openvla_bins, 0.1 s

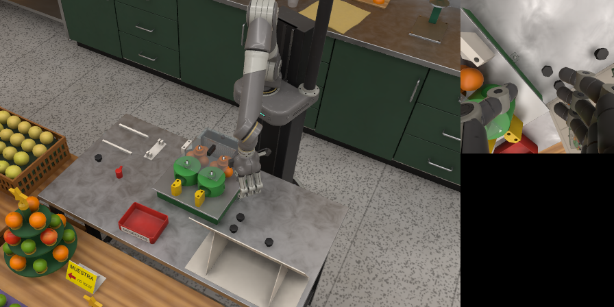R 51 116 1827, -3 70 71, 37 67 -64, 58, tips 0 -42 176, 30 39 178, 0 40 178, -30 39 178. Base. Camera 1572, 4 -69 -72

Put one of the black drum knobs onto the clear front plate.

139 146 122 129 113 113 98 128 128 128 128 128 128 128 128 128 128 128 128 128 128 128
